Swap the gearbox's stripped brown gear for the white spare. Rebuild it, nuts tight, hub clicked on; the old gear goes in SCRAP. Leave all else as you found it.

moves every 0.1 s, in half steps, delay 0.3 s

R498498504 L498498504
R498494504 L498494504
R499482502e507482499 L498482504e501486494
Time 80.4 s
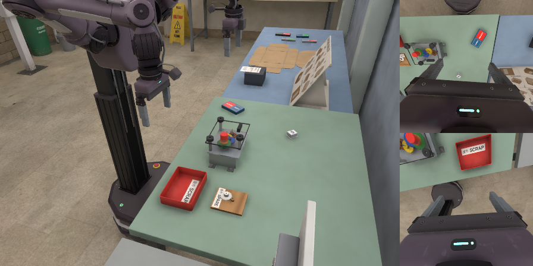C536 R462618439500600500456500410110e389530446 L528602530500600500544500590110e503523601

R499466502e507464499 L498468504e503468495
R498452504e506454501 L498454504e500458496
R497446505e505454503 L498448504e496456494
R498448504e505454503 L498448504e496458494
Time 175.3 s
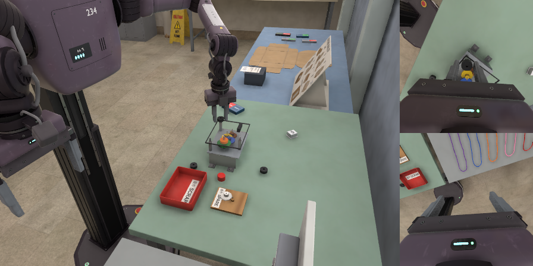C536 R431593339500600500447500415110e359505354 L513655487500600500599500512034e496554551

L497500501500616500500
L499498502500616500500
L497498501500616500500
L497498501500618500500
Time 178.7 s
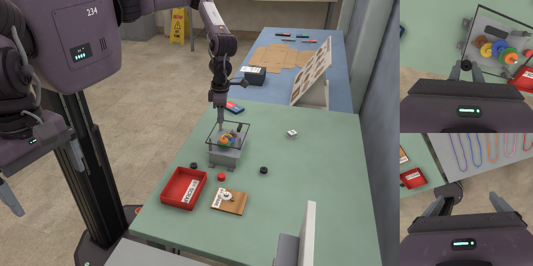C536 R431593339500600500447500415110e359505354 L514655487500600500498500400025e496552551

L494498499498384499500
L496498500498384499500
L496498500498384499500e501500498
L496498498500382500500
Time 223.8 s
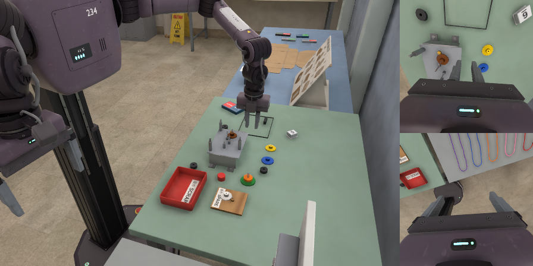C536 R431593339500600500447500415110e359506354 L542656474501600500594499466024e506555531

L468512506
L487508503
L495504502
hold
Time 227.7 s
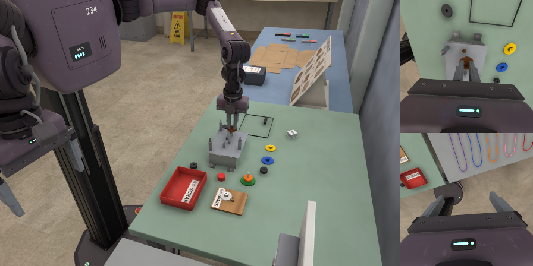C536 R431593339500600500447500415110e359505354 L524656476500600500594500466012e503554539

L434486418
L431498414e523504420
L431508414e520496407
L432516417e514498402
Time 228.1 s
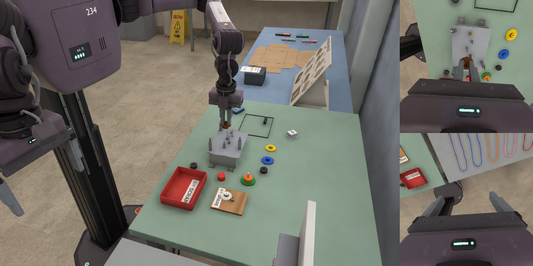C536 R431593339500600500447500415110e359505354 L516646466500600500594500466012e505552534

L434522418e506510400
L436530418e498524402
L437538421e490528403
L439546426
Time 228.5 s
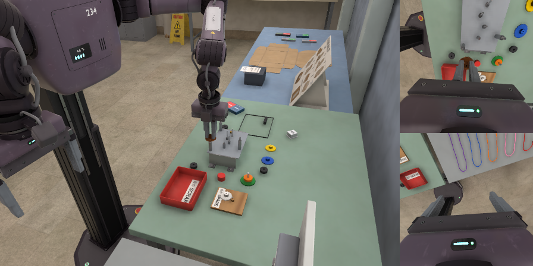C536 R431593339500600500447500415110e359505354 L501648446500600501594500466012e509552514

L451550442
L465552458
L479544478
L492528494
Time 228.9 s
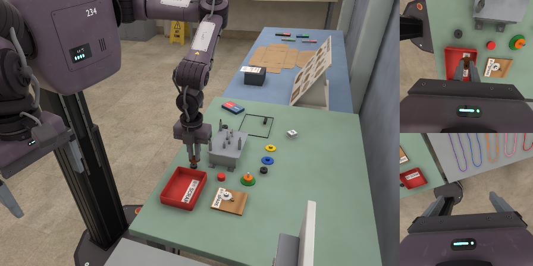C536 R431593339500600500447500415110e359506354 L489655430500600501594500466012e508558493

L500514500
L499504502
hold
hold
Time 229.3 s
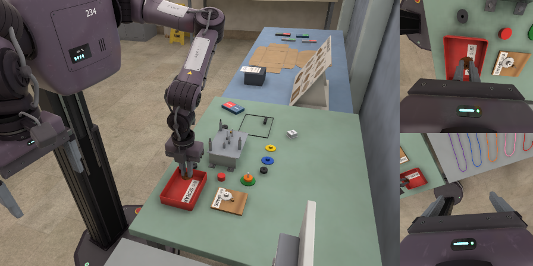C536 R431593338500600500447500415110e359505354 L482666422500600501594500466012e504564485

L499508502
L500522504
L500532504
L499534502
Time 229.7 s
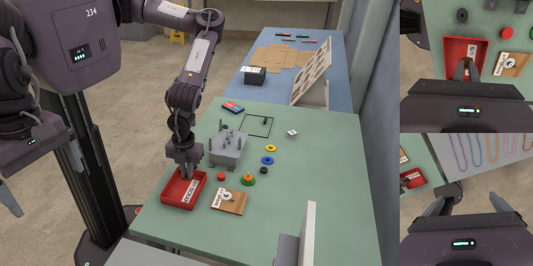C536 R431593339500600500447500415110e359505354 L482666422500600500594500466012e504565484

L499528502
L501522503
L498516504
L498510504
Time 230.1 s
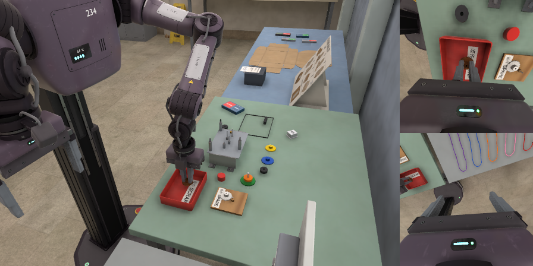C536 R431593339500600500447500415110e359505354 L482673422500600501594500466012e503568483

L499506502
L499502502500500500512
L498500504
hold
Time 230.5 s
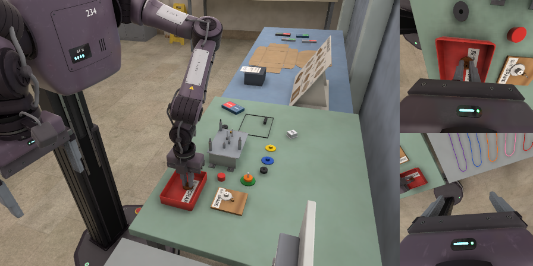C536 R431593339500600500447500415110e359505354 L482677422500600500594500466012e502571483

hold
hold
hold
hold
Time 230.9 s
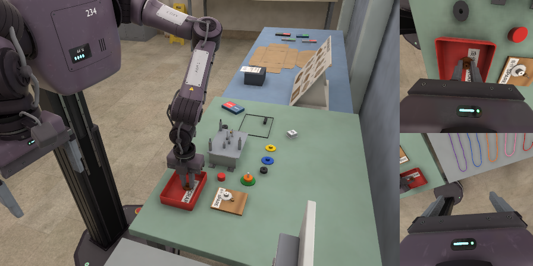C536 R431593339500600500447500415110e359505354 L482677422500600501594500466024e502571483

hold
L499480502
L501456503498498499500e509474504
L506428501498488499500e513460509
L513408496500476500500
L530406488500470500500
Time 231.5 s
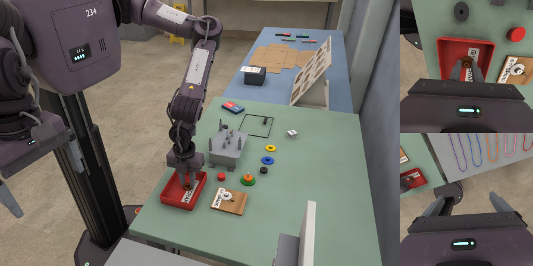C536 R431593338500600500447500415110e359505354 L482674422500600500594500467024e502570483

L549422482500466500500e508452502
L571456475502466501500e500458487
L583492468502466501500e491482469
L587528465500466500500
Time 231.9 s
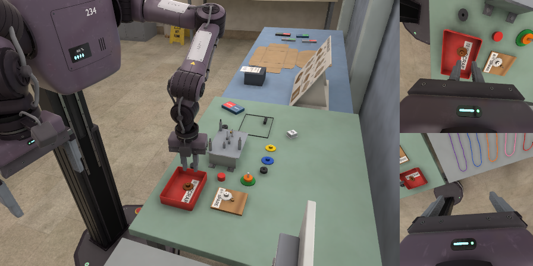C536 R431593339500600500447500415110e359505354 L487656420501600500599499484024e505561486

L583550468498466499500
L565562477498468499500
L546562485498476499500
L525548495498486499500
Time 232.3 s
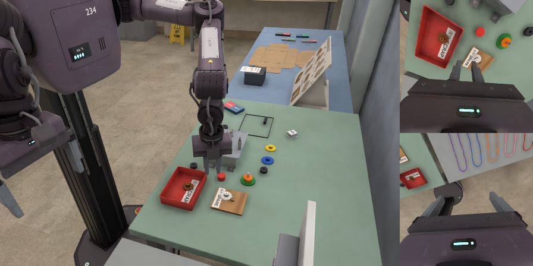C536 R431593338500600500447500415110e359505354 L506657412500600501599500511024e504557481

L509532500
L502514501
L499504502501500498500
hold
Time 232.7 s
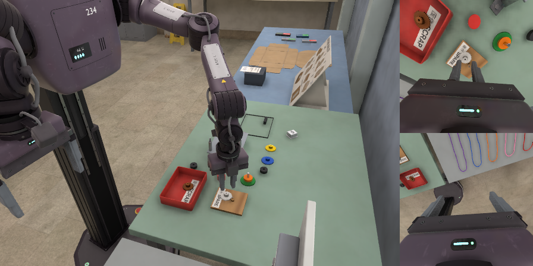C536 R431593338500600500447500415110e359505354 L515668409500600500596500526024e499565474

hold
hold
hold
L499498506
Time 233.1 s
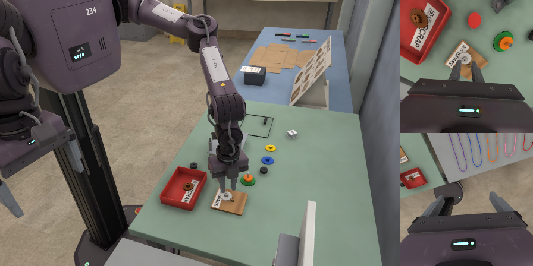C536 R431593338500600500447500415110e359505354 L515670409500600500596500526024e498567473

hold
hold
hold
L495512502500490500500
L492526503500482500500
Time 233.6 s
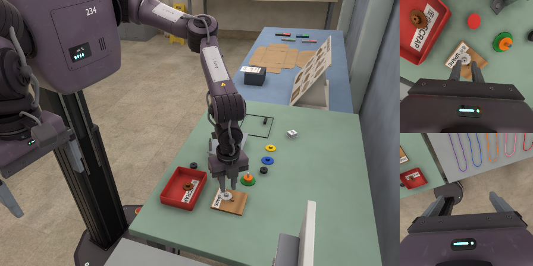C536 R431593339500600500447500415110e359505354 L515670409500600500596500526024e498567473

L494530504500486500500
L496524503
L498512504
hold
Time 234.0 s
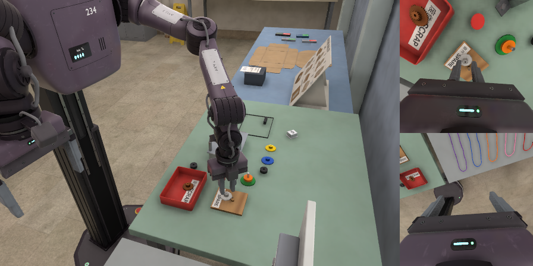C536 R431593339500600500447500415110e359505354 L514673409500600500594500533024e497569473

hold
L498498504498500499476
hold
hold
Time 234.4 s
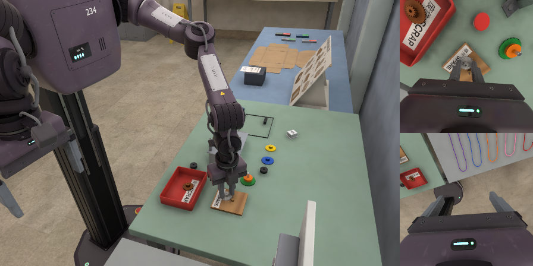C536 R431593338500600500447500415110e359505354 L514676409500600501594500535024e496571472

hold
hold
hold
hold
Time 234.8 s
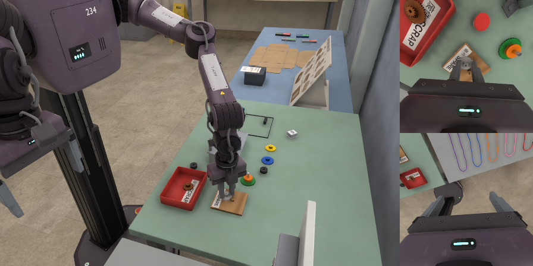C536 R431593339500600500447500415110e359505354 L514676409501600500594499535024e496571472

hold
L498482504
L498464504
L500450504499502502500
L501440512e519464512
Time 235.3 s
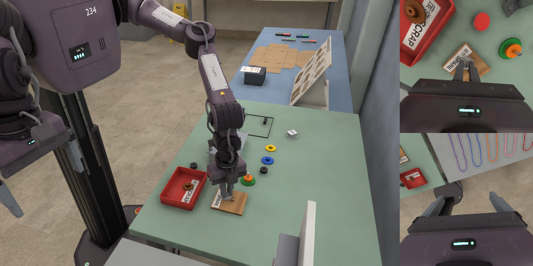C536 R431593339500600500447500415110e359505354 L514676409501600500594499535012e496571472

L503430529500510500500
L505428552502520501500
L508436573500526500500
L511448589500528500500
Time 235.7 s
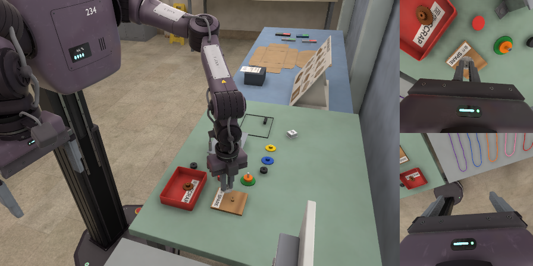C536 R431593339500600500447500415110e359505354 L514668409500600499594500534012e500565476

L514462597502528501500
L514470601502528501500e514468588
L514480601500530500500
L516486602500530500500
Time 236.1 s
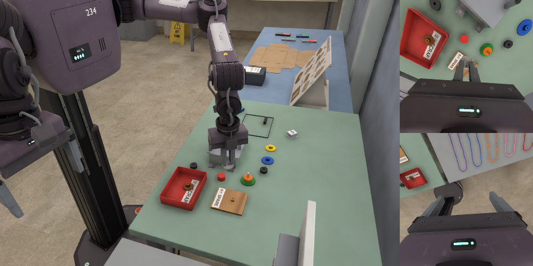C536 R431593339500600500447500415110e359505354 L516653424501600500599499517012e508556492

L515492604502528501500
L515498604500528500500
L515506604500530500500
L513512598500528500500e480490575
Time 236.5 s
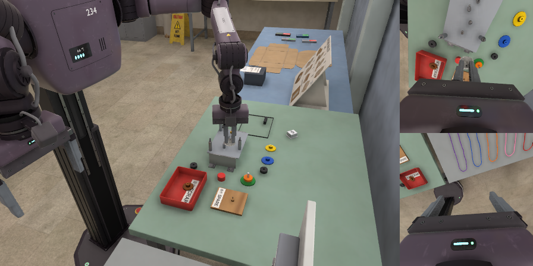C536 R431593339500600500447500415110e359505354 L519648445501600500600499494012e510550513

L511520584502520501500
L508526564500514500500
L505528538500508500500
L502522514
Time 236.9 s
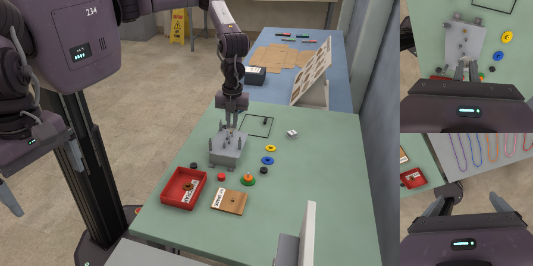C536 R431593339500600500447500415110e359505354 L523649468500600500596500473012e506548533

L498512504
hold
L497498501
hold
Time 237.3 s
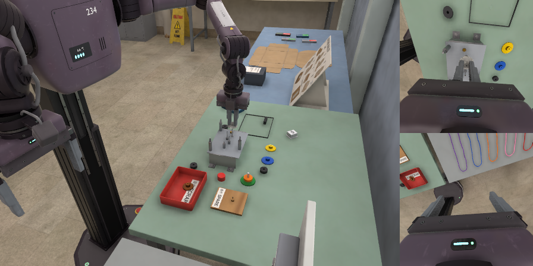C536 R431593339500600500447500415110e359505354 L524655477500600500594500466012e503550539

hold
hold
L498500499
L499500497
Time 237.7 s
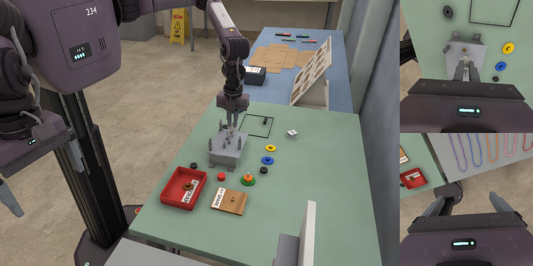C536 R431593339500600500447500415110e359505354 L524655477500600500594500466012e503550539

L498498499
hold
hold
hold
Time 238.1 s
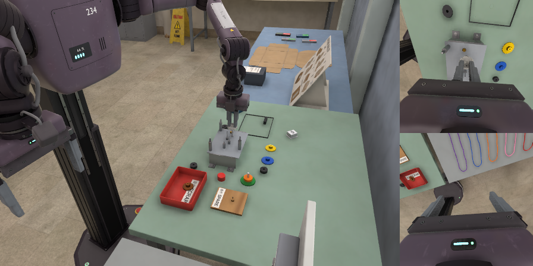C536 R431593339500600500447500415110e359505354 L524655477500600500594500467012e503550538

L497500501
L497502501
L497506501
L497508501
L499510502
L499510502
